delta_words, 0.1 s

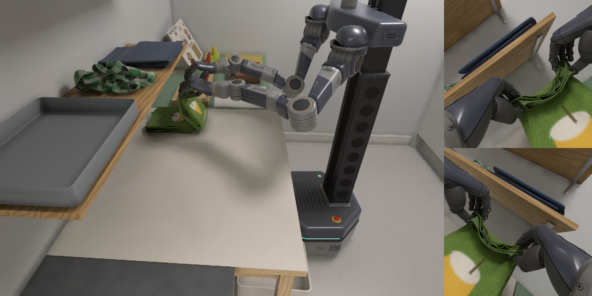R -162 524 1284, -71 66 -25, -62 -75 -22, 4, tips 16 39 123, 20 58 125, 4 57 125, -12 52 122, -27 54 109. L -167 524 1145, -73 66 20, 63 75 -18, 4, tips 16 -40 123, 21 -59 124, 4 -59 125, -12 -55 122, -28 -57 109. Base. Camera 1505, -1 57 82, 100 2 0

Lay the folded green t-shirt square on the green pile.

R left 9 down 6 away 1 tipaway 1 tipright 1 close 4t501516493i500490496m501496498r500500500l500500500 L left 10 down 6 cw 1 tipright 1 close 4t501486494i500509497m500503498r500499500l500499500 B500500500
